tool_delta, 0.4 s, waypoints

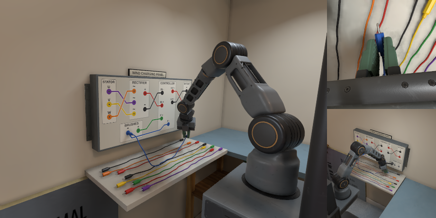R 139 288 992, 11 93 36, 96 -1 -27, 12. Base. Camera 378, 0 15 99, 100 -3 0

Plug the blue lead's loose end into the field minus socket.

R498495496513504469489 B500500500
